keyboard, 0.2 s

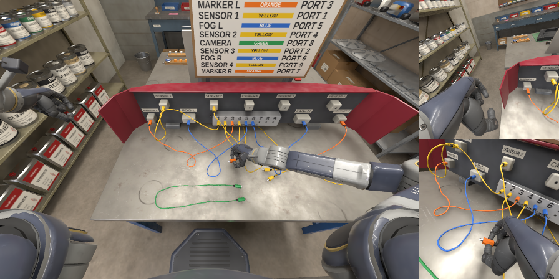R 108 600 337, -37 93 -8, -22 0 98, 1, tips 18 34 106, 18 58 108, 7 43 65, -10 41 58, -21 40 53. L -446 330 364, 32 93 19, 50 0 -87, 15, tips 18 -26 106, 17 -69 107, 6 -44 74, -10 -41 66, -22 -40 59. Base. Head 0 52. Camera 1434, 0 79 61, 100 0 0

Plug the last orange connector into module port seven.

R> r27 x1 thumb 0 -1 1 index 0 2 1 middle 0 1 -1 little 0 1 -1
